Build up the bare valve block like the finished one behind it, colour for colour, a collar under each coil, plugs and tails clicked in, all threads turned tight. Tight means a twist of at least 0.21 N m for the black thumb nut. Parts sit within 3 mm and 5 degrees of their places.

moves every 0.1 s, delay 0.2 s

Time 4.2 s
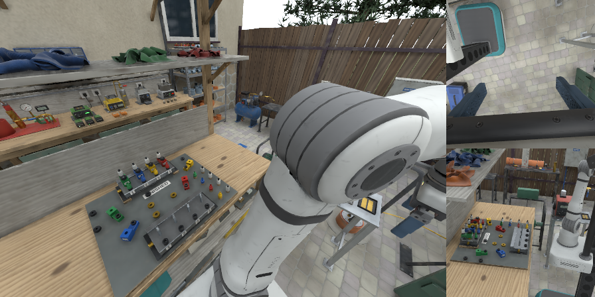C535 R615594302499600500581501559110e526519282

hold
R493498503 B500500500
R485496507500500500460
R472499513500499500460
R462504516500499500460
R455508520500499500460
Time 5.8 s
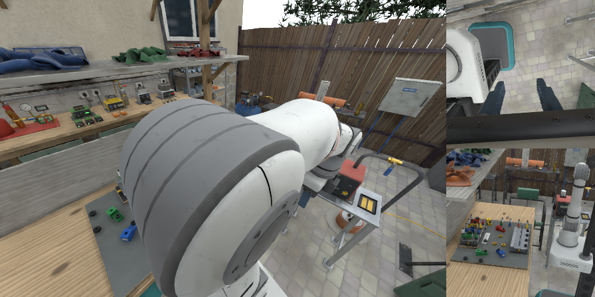C535 R561606326500600499578501563050e496519265

R450516523
R450517523500499501500
R450517523501498501500
R450517523
R450518522500499501500
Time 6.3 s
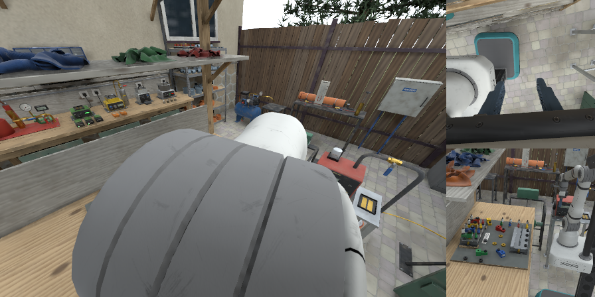C535 R538614336500600499577500564050e500520260

R451518523500499501500
R451519524
R450519523501499501500
R450519523501498501500
R450519523
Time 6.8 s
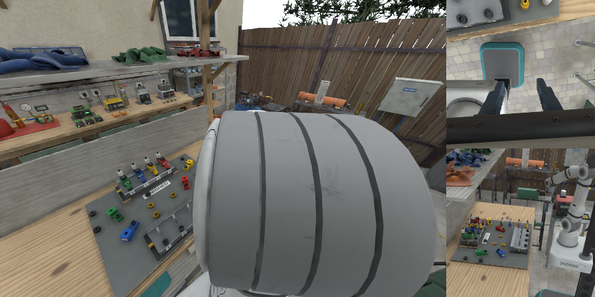C535 R510624349500600500575500566050e509518271

R450519523500499501500
R450520523500499501500
R450520523500498501500
R451521523
R451521523
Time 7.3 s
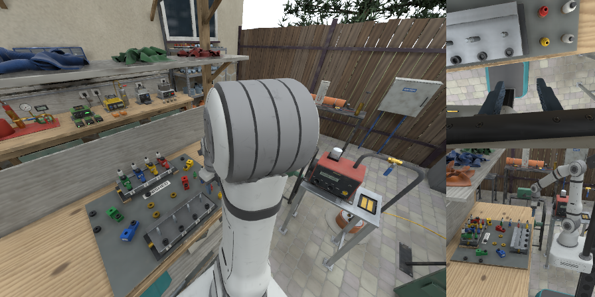C535 R487633359500600500574500568050e506518287

R451522523500499501500
R451523523
R452524523501499500500
R452524522501498500500
R453526522
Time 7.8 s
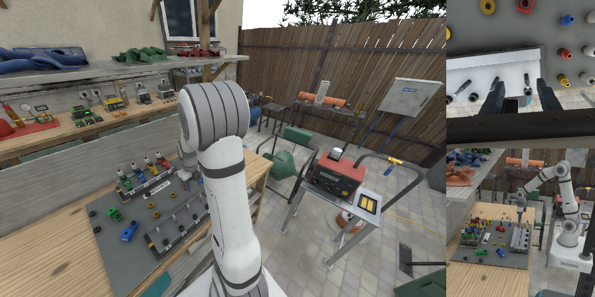C535 R462644370500600499572500569050e493524308

R455527521500499501500
R459528519500499501500
R465528516
R477524511
R488518506
